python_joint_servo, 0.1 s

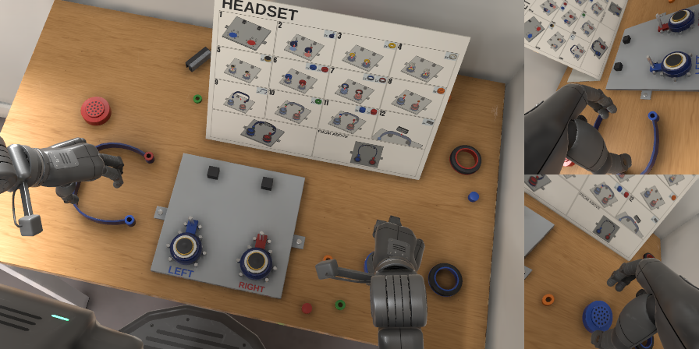R joints -17 33 11 135 25 -78 21, 329 -328 79, 0 1 -100, 100 -9 0, 67, tips 15 6 125, 24 87 126, 6 88 125, -10 41 66, -21 39 59. L joints 17 55 -33 131 53 -65 3, 337 170 102, 0 0 -100, -65 76 0, 61, tips 15 -9 125, 24 -85 126, 6 -84 126, -10 -40 66, -21 -39 60. Torso joints 302. Base. Camera 55 -177 1083, 35 7 -93, 21 -98 1
right.servo_j([-0.304, 0.575, 0.200, 2.349, 0.444, -1.369, 0.358])
right.gripper.move(0.067)
right.move_thumb(0.015, 0.006, 0.125)
right.move_index(0.024, 0.087, 0.126)
right.move_middle(0.006, 0.088, 0.125)
right.move_ring(-0.010, 0.041, 0.066)
right.move_little(-0.021, 0.039, 0.059)
left.servo_j([0.294, 0.960, -0.573, 2.292, 0.933, -1.134, 0.054])
left.gripper.move(0.061)
left.move_thumb(0.015, -0.009, 0.125)
left.move_index(0.024, -0.085, 0.126)
left.move_middle(0.006, -0.084, 0.126)
left.move_ring(-0.010, -0.040, 0.066)
left.move_little(-0.021, -0.039, 0.060)
torso.move(0.302)
base.move(0.000, 0.000, 0.000)

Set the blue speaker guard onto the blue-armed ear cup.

right.servo_j([-0.302, 0.521, 0.196, 2.302, 0.334, -1.371, 0.426])
right.move_index(0.024, 0.087, 0.125)
right.move_ring(-0.010, 0.041, 0.065)
right.move_little(-0.022, 0.039, 0.059)
left.move_index(0.024, -0.084, 0.126)
